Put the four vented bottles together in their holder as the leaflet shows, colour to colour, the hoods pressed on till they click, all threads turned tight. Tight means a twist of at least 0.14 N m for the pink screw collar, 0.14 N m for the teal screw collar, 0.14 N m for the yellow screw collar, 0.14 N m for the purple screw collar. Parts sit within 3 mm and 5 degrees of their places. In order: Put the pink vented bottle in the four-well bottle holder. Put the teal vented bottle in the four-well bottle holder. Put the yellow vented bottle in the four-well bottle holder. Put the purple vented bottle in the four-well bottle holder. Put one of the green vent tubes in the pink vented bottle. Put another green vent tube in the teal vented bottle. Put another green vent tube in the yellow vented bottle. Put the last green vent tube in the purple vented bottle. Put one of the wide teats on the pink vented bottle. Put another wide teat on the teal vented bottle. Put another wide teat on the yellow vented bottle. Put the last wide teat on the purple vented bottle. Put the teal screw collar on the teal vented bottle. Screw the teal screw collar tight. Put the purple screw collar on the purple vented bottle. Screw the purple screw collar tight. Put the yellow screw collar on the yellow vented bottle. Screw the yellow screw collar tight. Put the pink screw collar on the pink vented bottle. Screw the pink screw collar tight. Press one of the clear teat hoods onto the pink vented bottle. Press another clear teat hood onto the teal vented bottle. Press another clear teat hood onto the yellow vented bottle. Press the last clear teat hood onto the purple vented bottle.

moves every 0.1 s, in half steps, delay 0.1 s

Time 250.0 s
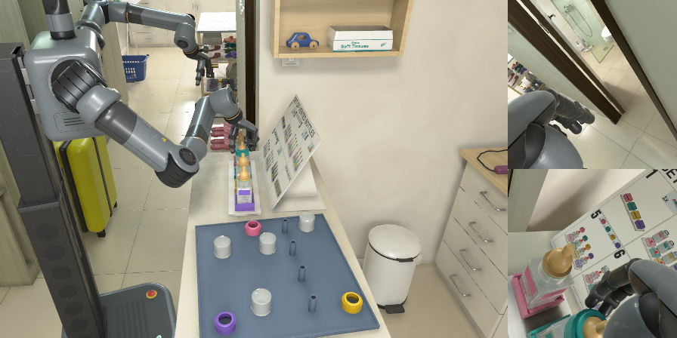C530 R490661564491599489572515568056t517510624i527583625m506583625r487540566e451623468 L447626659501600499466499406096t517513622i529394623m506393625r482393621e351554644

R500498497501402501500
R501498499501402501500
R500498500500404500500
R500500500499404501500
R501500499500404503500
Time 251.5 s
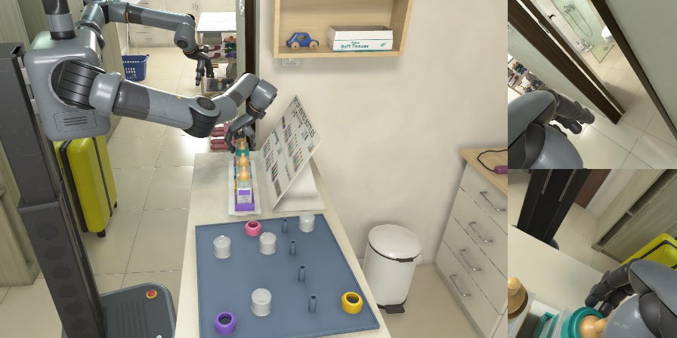C530 R491660564513599497402513516056t517510624i527583625m506583625r487540566e465598491 L447626659501600499466500406096t517513622i529394623m506393625r482393621e351554644

R500502500t500503500i500497500m500497500
R497504500t500505500i500495500m500495500
R497504500t500505500m500495500
R497502500t500504500i500495500m500495500
Rt500504500i500495500m500495500
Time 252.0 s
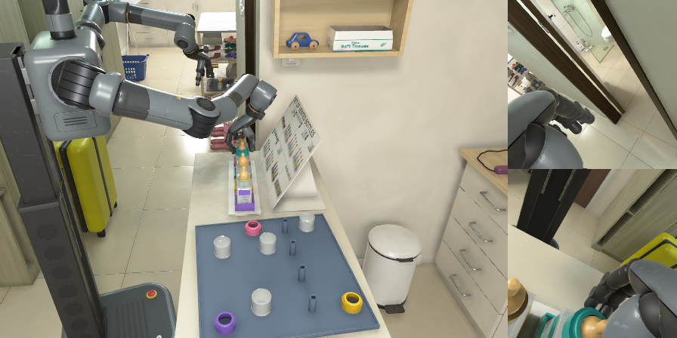C530 R491661564513599497402513516048t517514624i526578625m506579625r487540566e465599490 L447626659501600499466500406096t517513622i529394623m506393625r482393621e351554644

Rt500499500i500500499m500495500
Rt500504500i500498500m500498500
R500500500499504499500t501513498i500494499m500495498r500500498
R500500500499524499500t501522496i499490498m500492497r500500497
R500500500501550499500t502523496i499489498m500490497r500500497
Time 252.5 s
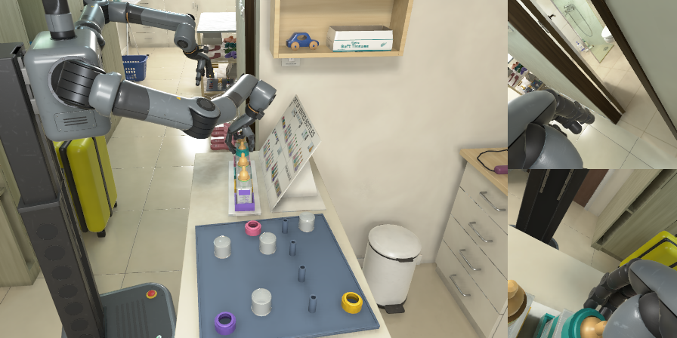C530 R490661564513599496403514520044t517515624i526576625m506576625r487540565e465599490 L447626659501600499466500406096t517513622i529394623m506393625r482393621e351554644

R500500500501574499500t502523496i499487498m500488497r500500497
R501500501500592500500r500500497
R501502501500598500500r500500497
R501502501501600499500m500489497r500500497
R501500501501600499500
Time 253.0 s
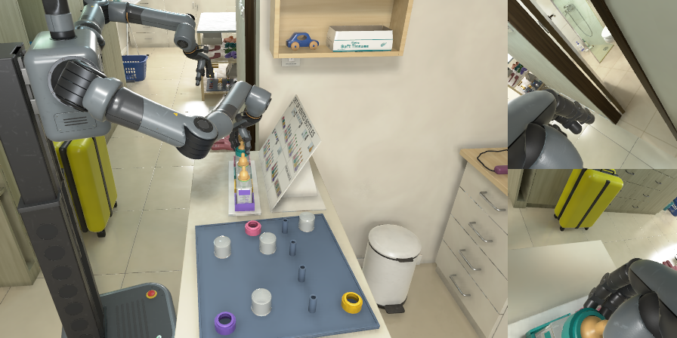C530 R490662564507599486446515583043t516516624i526576624m506575624r487540560e464606475 L447626659501600499466500406096t517513622i529394623m506393625r482393621e351554644

R501502501501600499500r500501498
R501502501501600499500
R501502501501598499500
R501502501500598500500t503523495r500501498
R501502501499600499500
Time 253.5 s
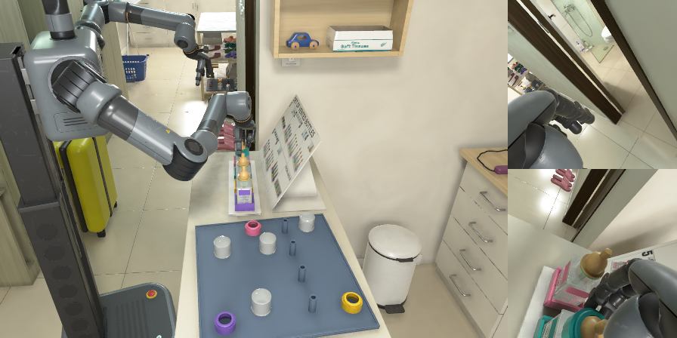C530 R491662564494599486536515592043t516516624i526575625m506575624r487541558e458615464 L447626659501600499466500406096t517513622i529394623m506393625r482393621e351554644

R501502501499602499500
R500502500499600499500e474530542
R501502499499600499500
R501502499499602499500
R500502497497600500500
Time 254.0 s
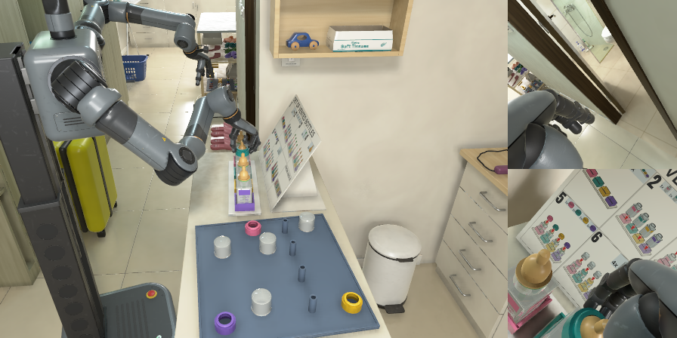C530 R491662564486599496596515523042t517516623i526576625m506575624r487542556e450625472 L447626659501600499466500406096t517513622i529394623m506393625r482393621e351554644

R499504499497596500500e493496565
R497504500497566500500e511484540
R500502500497532500500
R500502500499518501500e507490513
R499502499499516501500
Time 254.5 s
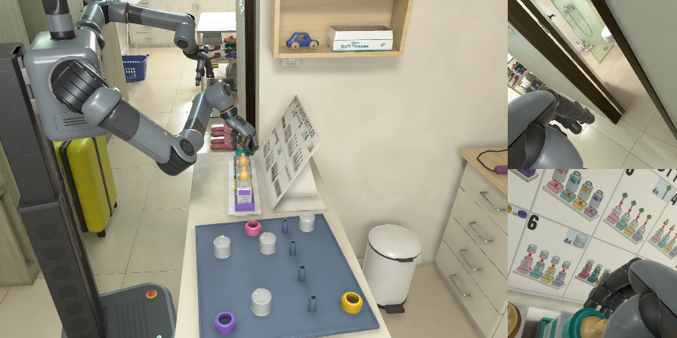C530 R491662564487599504592513463043t517516623i526576625m506575624r487542556e448625485 L447626659501600499466500406096t517513622i529394623m506393625r482393621e351554644

R499504499499516501500e506490509
R499502501499516501500
hold
hold
hold
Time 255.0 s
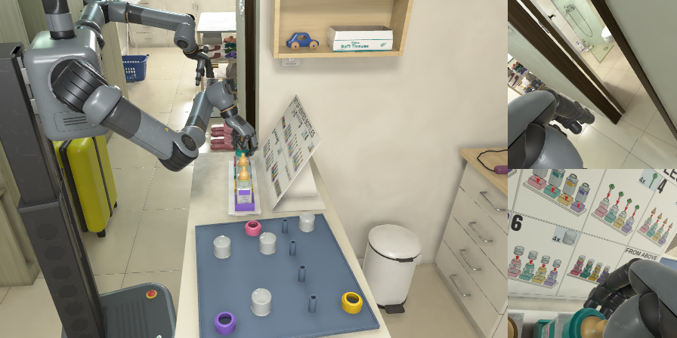C530 R491662564488599505587513452043t517516623i526576625m506575624r487542556e449623488 L447626659501600499466500406096t517513622i529394623m506393625r482393621e351554644

R500502500500500500500t502517497i499491498m500492498r500501500e510494496
R500500500t501506500i500497500m500497500r500501500e514490495
Rt500499500i500501500m500501500r500499500e507494496
Rt500499500i500501500r500499500
Rt500499500i500502500m500502500
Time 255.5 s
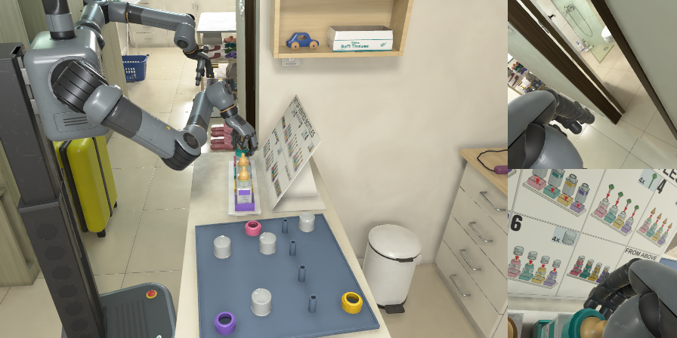C530 R491662564488599505587513452046t517514624i526577625m506576624r487542556e450622487 L447626659501600499466500406096t517513622i529394623m506393625r482393621e351554644

Rt500499500i500502500m500503500
Rt500496500i501506500m500506500r500500502
R500500500500496500500r500499505
R497496503500476500500t500498500i500503500r500499507
R494494503500450500500r500499506
R497494500500426500500r500500505
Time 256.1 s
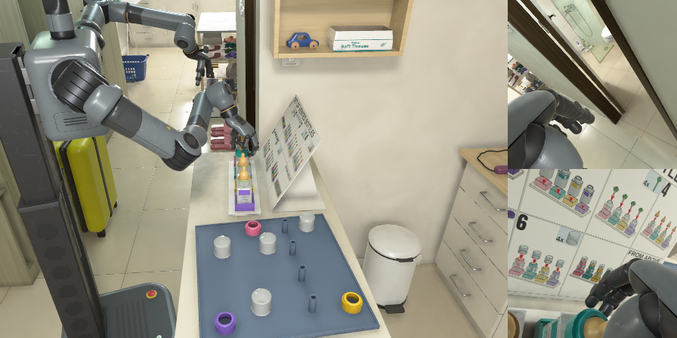C530 R491662565488599504590513459056t517510624i527583625m506582624r487541561e451621485 L447626659501600499466499406096t517513622i529394623m506393625r482393621e351554644

R499498499501408501500r500500503e530478427
R499500499501398501500
R499500499501396501500
R497498500501398501500
R497498500500398500500
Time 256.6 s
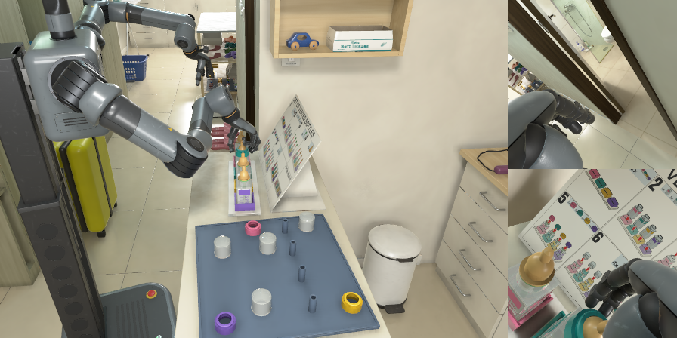C530 R490662564488599493590514541056t517510624i527583625m506583624r487541566e458616468 L447626659501600499466500406096t517513622i529394623m506393625r482393621e351554644

R499498499500400500500
R501500499500400503500
R501500499500400503500r500500501
R501498499501404501500
R500498500501406501500
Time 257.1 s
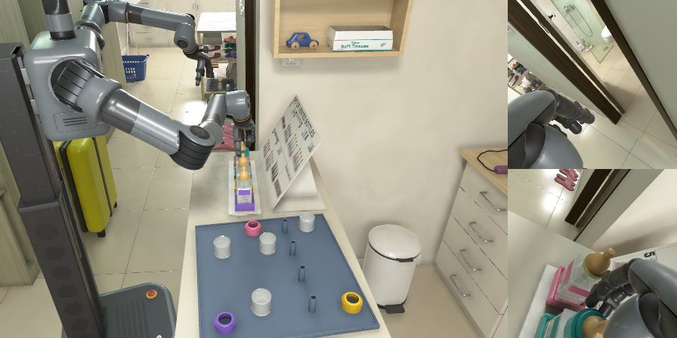C530 R490662564498599484517516597056t517510624i527583625m506583624r487540566e464605462 L447626659501600499466500406096t517513622i529394623m506393625r482393621e351554644

R500498500500406503500
R500498500500402503500
R500498500500398503500
R500498500499398501500
R500498500499402501500
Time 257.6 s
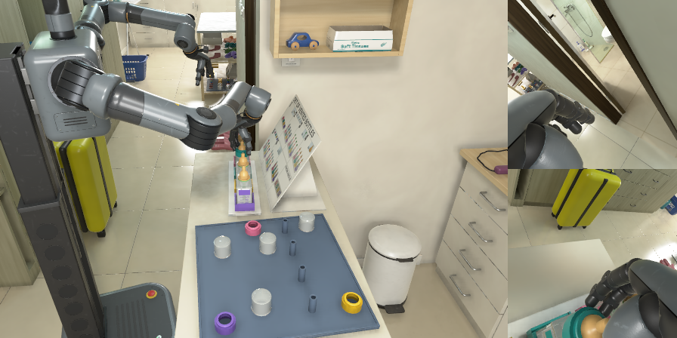C530 R491661563510599489432515572056t517510624i527583625m506583624r487541567e468598475 L447626659501600499466500406096t517513622i529394623m506393625r482393621e351554644

R499498501499418501500
R499498501499442501500
R499498499500470500500
R499498499500492500500
R500500497
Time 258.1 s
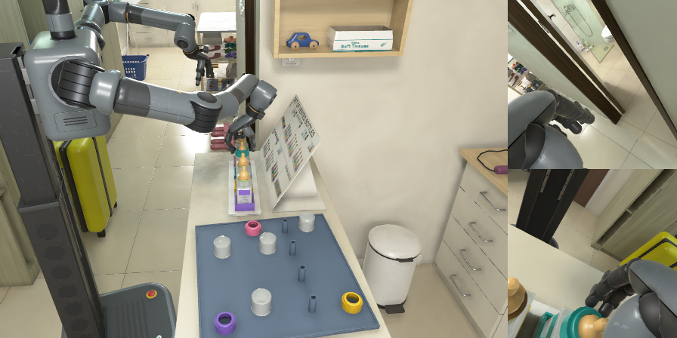C530 R491661564514599497402514516056t517510624i527583625m506583624r487541567e467595490 L447626659501600499466500406096t517513622i529394623m506393625r482393621e351554644

hold
R500500500
hold
Rt500505500i500495500m500495500
R499504499
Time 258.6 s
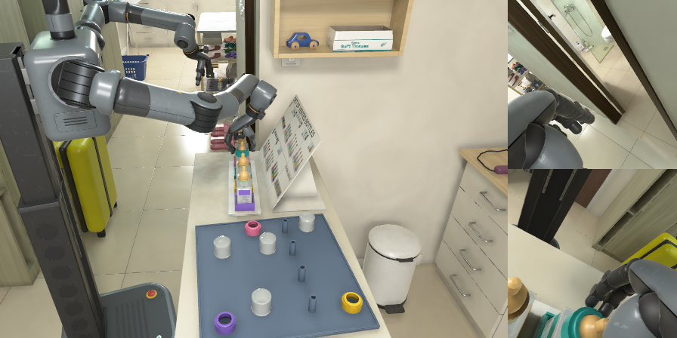C530 R491661564513599497402514516056t517510624i527583625m506583624r487541567e467595490 L447626659501600499466500406096t517513622i529394623m506393625r482393621e351554644

R497506500t500505500i500495500m500495500
Rt500504500i500495500m500495500
Rt500499500i500501500m500495500
Rt501504500i500499500m500499500
Rt501513498i500495499m500496498r500500497
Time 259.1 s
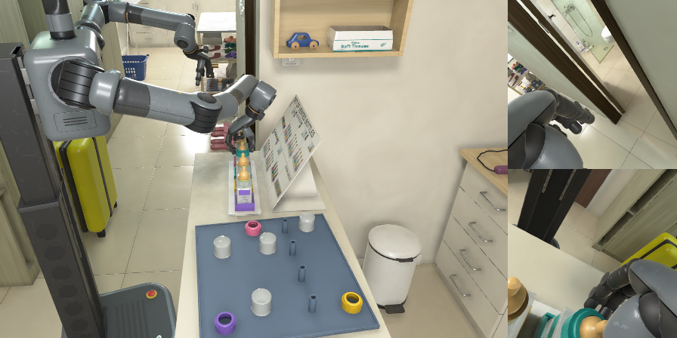C530 R490662564513599497402514516047t516513624i526578625m506576625r487541567e467595490 L447626659501600499466500406096t517513622i529394623m506393625r482393621e351554644

Rt502522496i499490498m500492497
R497500500500512500500t501522495i499489498m500490497r500500497
R499500501500534500500t502522495i499487498m500488497r500500497e506502475
R500500500500560500500t502522496r500500497
R500502500500582500500r500500497
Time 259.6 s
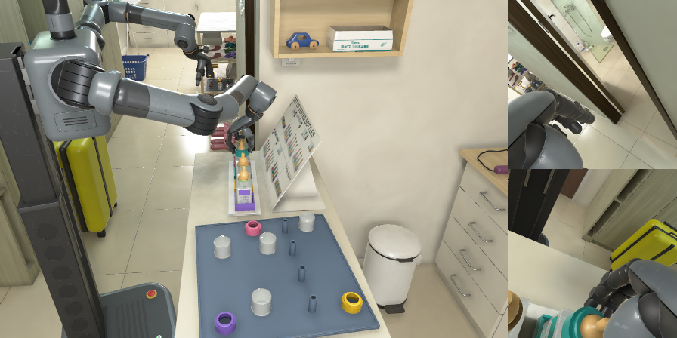C530 R490662564513599494407514533043t516517623i526577624m506576624r487541563e467595487 L447626659501600499466499406096t517513622i529394623m506393625r482393621e351554644

R501502501500596500500r500500497
R501500501501600499500
R500502503501598499500i499489499m500490498r500501497e496510432
R500502503500596500500
R501502501500592500500
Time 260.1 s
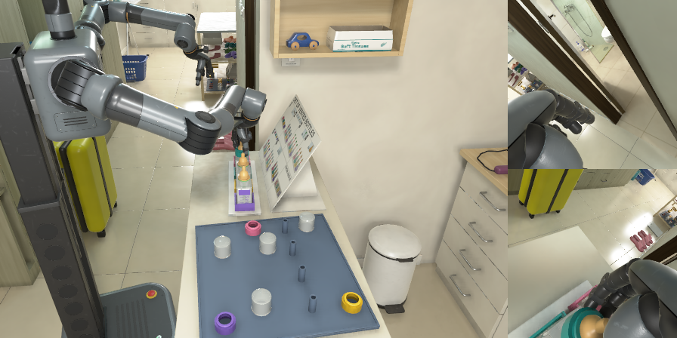C530 R490662564504599485468515594043t516516623i526576625m506575624r487541558e467600469 L447625659501600499466500406096t517513622i529394623m506393625r482393621e351554644

R501502501501590499500r500501499
R500504500500590497500
R500504500499594499500
R503504500500598500500
R503504500499600499500
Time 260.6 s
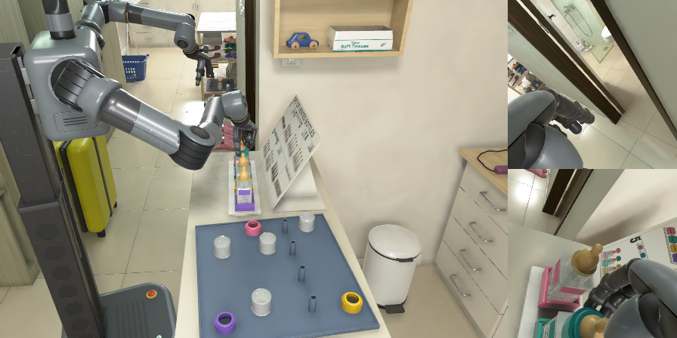C530 R491662564492599487552515584043t515517623i526576625m506576624r486542557e463606462 L447626659501600499466500406096t517513622i529394623m506393625r482393621e351554644

R501504499499588499500t504523495
R500504500499568499500
R500504500499552499500
R500502500497540500500
R500504500497534500500e497506523
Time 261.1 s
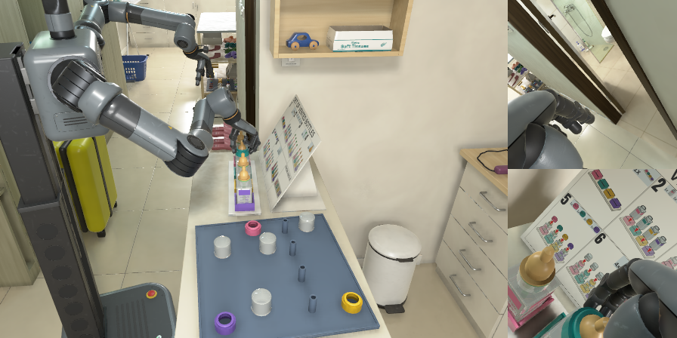C530 R491662564487599495594514532043t516517623i526576625m506576624r486542557e458615468 L447626659501600499466500406096t517513622i529394623m506393625r482393621e351554644

R500504500497532500500
R500504500499532501500
R500504500499532501500
R500504497499532501500
R500504497499532501500
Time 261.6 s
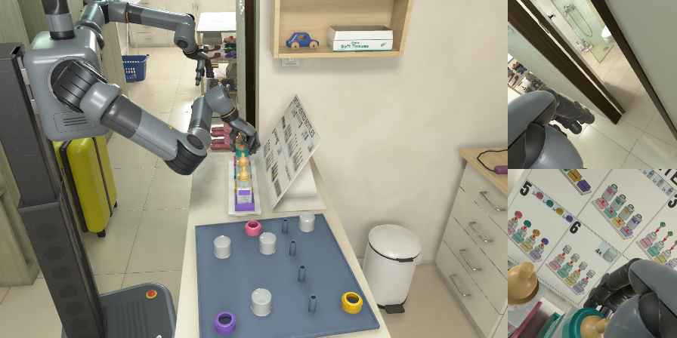C530 R491662564486599499599514502043t515517623i526576625m506576624r486542557e456617474 L447626659501600499466500406096t517513622i529394623m506393625r482393621e351554644

R500504500499534501500t506523496i499489498m500488497
R500502500499534501500
R500502497499534501500
R499502496499534501500
R497504497499534501500
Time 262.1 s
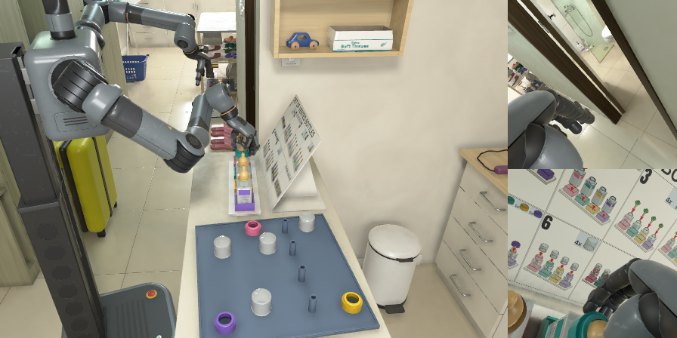C530 R491663565487599503595514472040t516518624i526572624m506577624r486542557e454620481 L447626659501600499466500406096t517513622i529394623m506393625r482393621e351554644

R497504497499534501500t505521495i499494498m500486496e492502527
R497504497499528501500
R496504499t502518496i500497499m500484496
hold
hold
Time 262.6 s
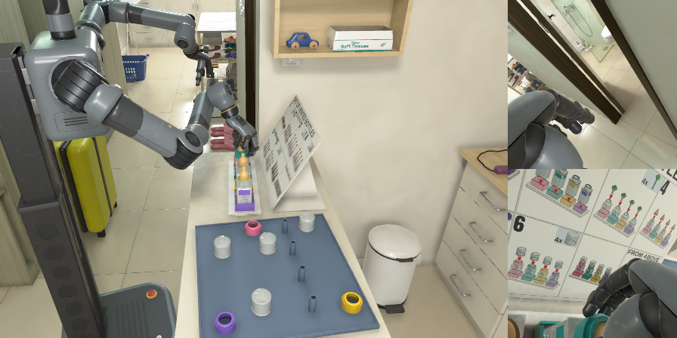C530 R492662565488599505587513453035t518521623i526569623m506578624r486542557e452620486 L447626659501600499466499406096t517513622i529394623m506393625r482393621e351554644

R497502500t502513497i500498500m500488498
R500500500500500500500t501504499i500499500m500496499
Rt500499500i500501500m500501500
hold
Rt500499500i500502500m500502500
R500498500t500498500i500503500m500502500
R500482500t500493500i501508500m500505500r500499502
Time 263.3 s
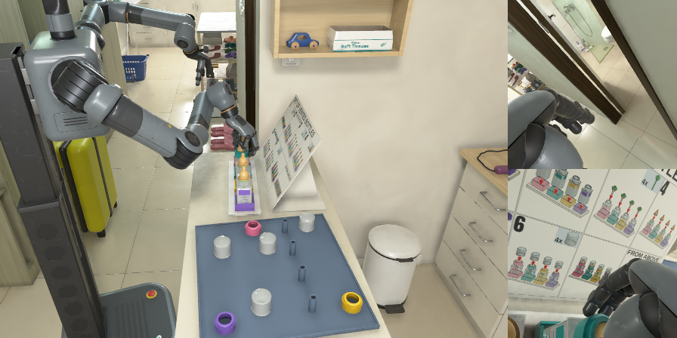C530 R492662565488599505587513453040t517519623i526570623m506580624r486542557e452620486 L447626659501600499466500406096t517513622i529394623m506393625r482393621e351554644

R500462497500498500500t500488500i501514501m500511500r500499505
R503444480500496500500i501513501m500508500r500498506
R508436456500496500500m500503500r500499506
R510448427500494500500m500498500r500499505e514496437
R512468405499494501500e509498414
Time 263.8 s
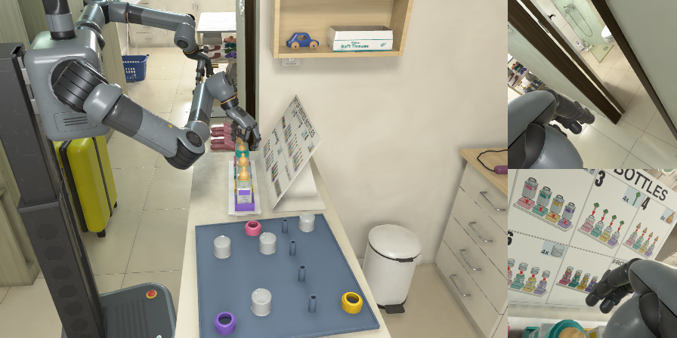C530 R492651560488599505588513455064t517507623i527586625m506589624r487540563e454619483 L447626659501600499466499406096t517513622i529394623m506393625r482393621e351554644

R512484394499494501500i500501500e500502402
R512494394500494500500e490502401
R509500394499494499500
R508502395497494500500
R506504394499496501500
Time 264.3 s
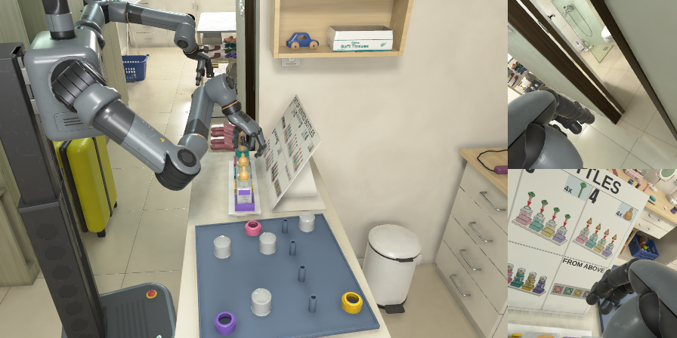C530 R496647532488599504591512460064t517506623i527587625m506587624r487540566e453619456 L447626659501600499466499406096t517513622i529394623m506393625r482393621e351554644

R505504395500496500500e464484402
R503504394500494500500
R502504395499494501500
R501504394499494501500
R498504394500494500500
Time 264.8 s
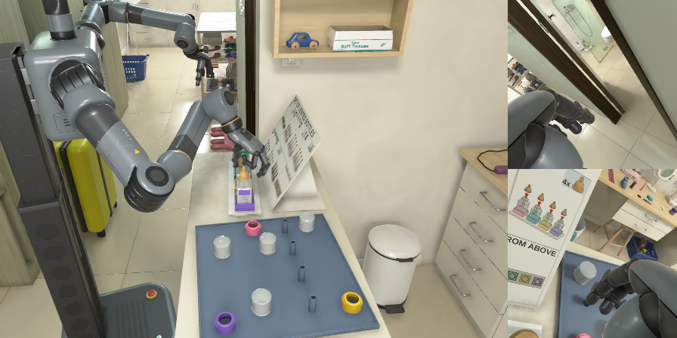C530 R497648503488599504593513465064t517506623i527587625m506587624r487540566e442615429 L447626659501600499466499406096t517513622i529394623m506393625r482393621e351554644

R498504394500496500500e432448418
R495504394497496500500
R493504395499494499500
R492504394500494500500
R491502395500496500500
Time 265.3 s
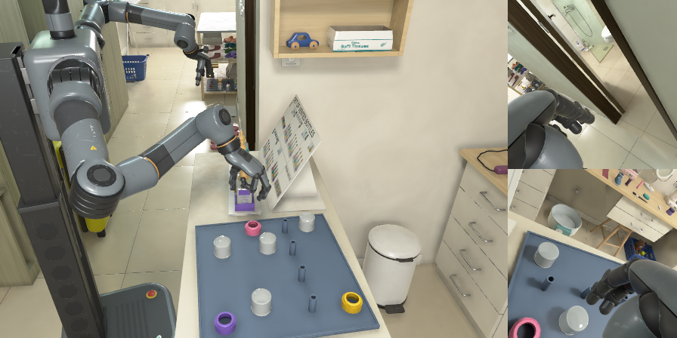C530 R496649474488599503595513471064t517506623i527587625m506587624r487540566e422601407 L447626659501600499466499406096t517513622i529394623m506393625r482393621e351554644

R489504397500496500500
R486504396499494501500
R486506394497494500500
R485506395499496499500
R484506394500496500500
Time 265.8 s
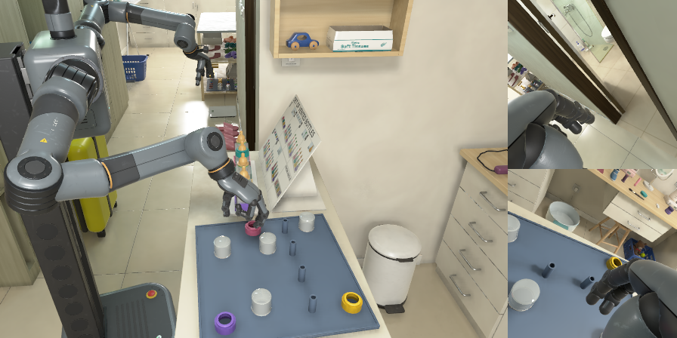C530 R493649445487599503596513476064t517506623i527587625m506587624r487540566e399593399 L447626659501600499466499406096t517513622i529394623m506393625r482393621e351554644

R481508396499494501500
R479514398499494501500
R479526401499496501500
R480542408499496499500e467496504
R483560422499494499500
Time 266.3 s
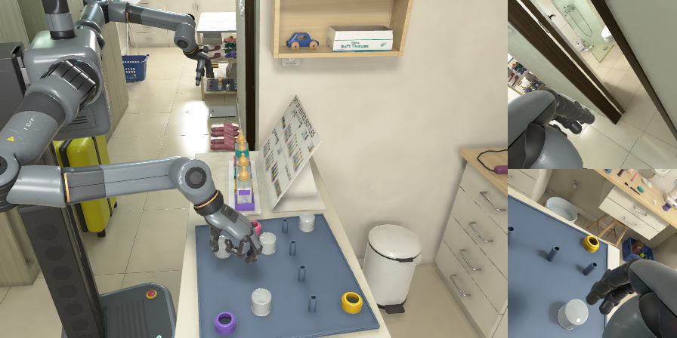C530 R488653416486599502597514481064t517506623i527587625m506587624r487540566e383592399 L447626659501600499466499406096t517513622i529394623m506393625r482393621e351554644

R484574435500494500500
R488582456500496500500
R495580474499496499500
R497562489
R499542499500498500500
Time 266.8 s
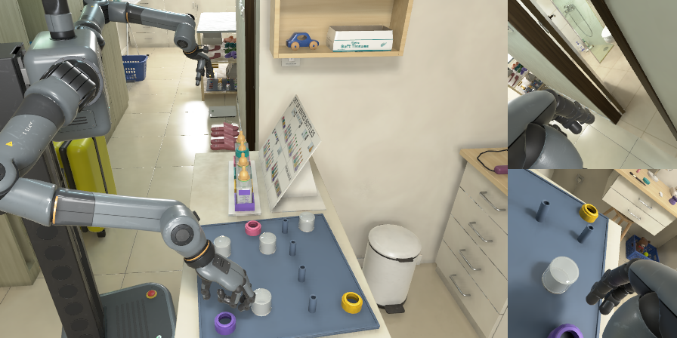C530 R485673400487599501598513486064t517506623i527587625m506587624r487540566e381596401 L447625659501600499466500406096t517513622i529394623m506393625r482393621e351554644

R500520500
hold
hold
hold
Re490532515
Re484566535
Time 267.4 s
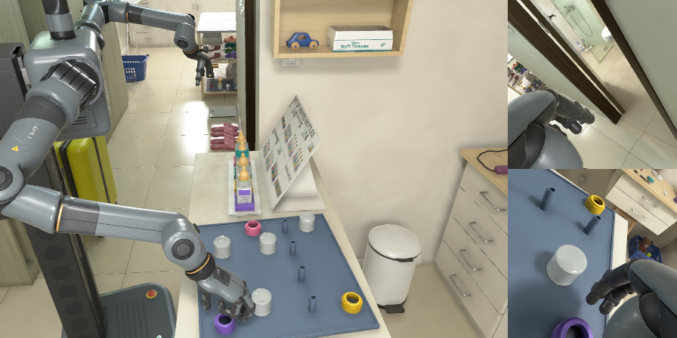C530 R485679400487599501598513487064t517506623i527587625m506587624r487540566e382598401 L447626659501600499466500406096t517513622i529394623m506393625r482393621e351554644

R500500500e484580546
R500500497497500500500e492580552
Re499576557
R500498500e507574562
Re513570565
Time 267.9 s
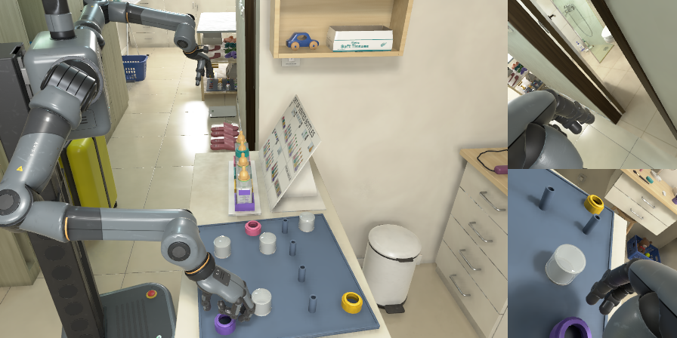C530 R485679400487599501598513487064t517506623i527587625m506587624r487540566e379618414 L447626659501600499466500406096t517513622i529394623m506393625r482393621e351554644

Re521564568
R500500497e528560570
Re534554570
Re530538557
R499500501
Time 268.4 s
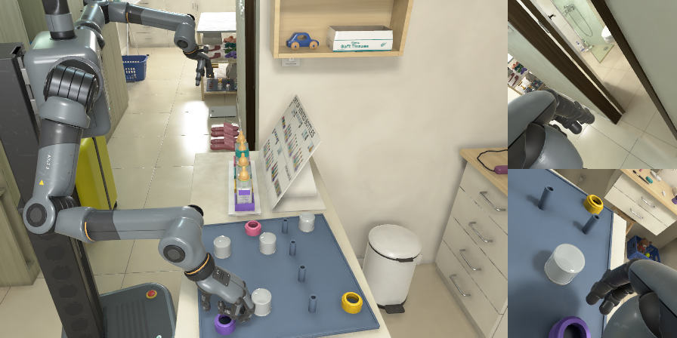C530 R485678400487599501598513488064t517506623i527587625m506587624r487540566e385636433 L447626659501600499466500406096t517513622i529394623m506393625r482393621e351554644

hold
hold
hold
R501520501t500502500i500498500m500499500
R501540504501500501500t500506500i499495500m500495500
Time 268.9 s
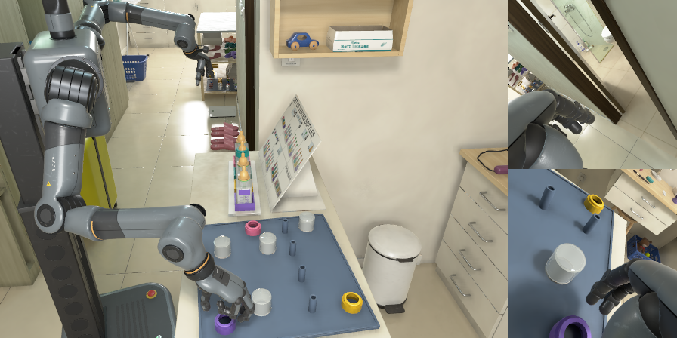C530 R484679400487599501598513488064t517506623i527587625m506587624r487540566e386638437 L447626659501600499466500406096t517513622i529394623m506393625r482393621e351554644

R500542503t500506500i499495500
R500536500t500505500i499495500m500495500
R500520500t500505500i500495500m500495500
Ri500495500m500495500
Rt499504500i500495500m500495500
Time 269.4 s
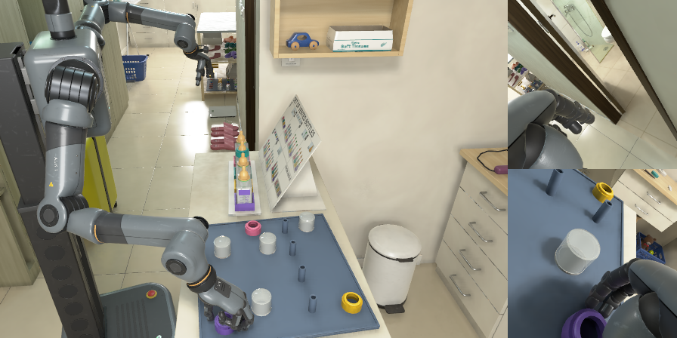C530 R485688400486599502598514488051t517513623i527580625m506581624r487540566e387638438 L447626659501600499466500406096t517513622i529394623m506393625r482393621e351554644

Rt500504500i500495500m500495500
Rt500499500i500500501m500501500
Rt501507500i500498500m500498500
Rt501514498i500494499m500495499r500500497
Rt501519497i499491498m500491498
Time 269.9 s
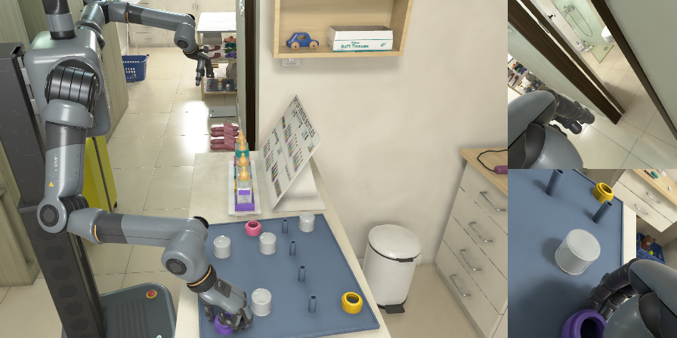C530 R485688401486599501598514488046t517515624i526577625m506578624r487540566e387638438 L447626659501600499466500406096t517513622i529394623m506393625r482393621e351554644

R500502500r500500497
Rt501519497i499490499m500490498r500500497
Rr500500497
Rr500500497
R500498500i499490498r500500497
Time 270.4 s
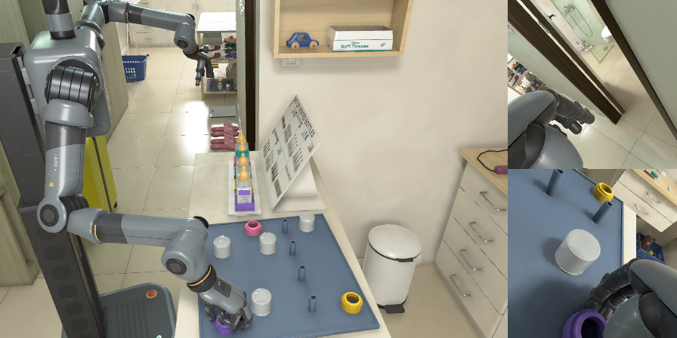C530 R485688401486599501598514488043t517517623i526576625m506576625r487540561e387638438 L447626659501600499466500406096t517513622i529394623m506393625r482393621e351554644

R499482501500492500500
R499462504501480499500
R497438517503468497500t502519496i499490498m500490497r500501499
R492422532503458494500
R489424555503452494500
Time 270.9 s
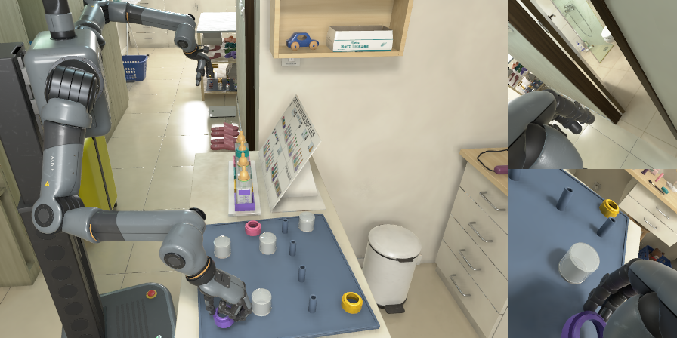C530 R484679402487599500599513502040t516518624i526574625m506575624r487540558e385636434 L447626659500600499466500406096t517513622i529394623m506393625r482393621e351554644

R486430578503448497500r500501499e488488484
R486444592503446497500
R488458597503446497500
R491468603503446497500
R491476606503446497500
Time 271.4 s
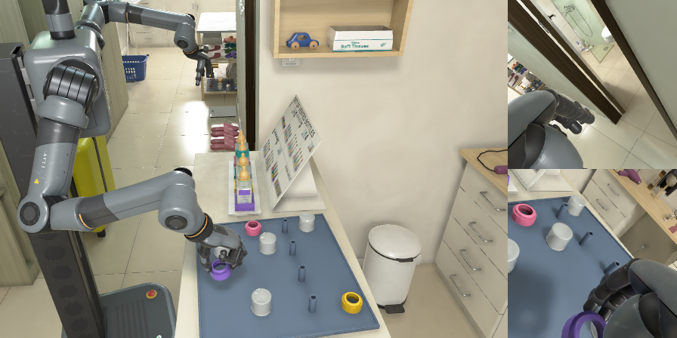C530 R481663423492600497587509548040t516518623i526574625m506575624r487542557e381633430 L447626659501600499466500406096t517513622i529394623m506393625r482393621e351554644

R495478607501446499500
R499478606501446499500
R504478608501444499500e545502492
R505478609501446499500
R508478609500446500500
